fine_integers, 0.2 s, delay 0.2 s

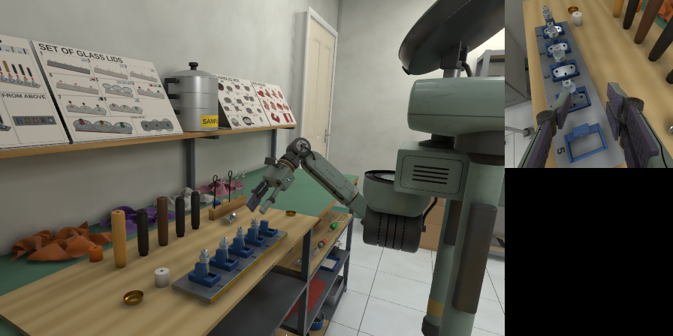R 611 -102 126, 23 71 -67, 95 -33 -2, 45. Base. Camera 190 706 427, 47 -86 -19, -87 -49 3
61145,-10236,12630,-20383,-14414,-8940,4546,0,0,0

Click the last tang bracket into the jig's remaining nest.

63483,-13719,11656,-26120,-9841,-8295,4547,-2,-14,0
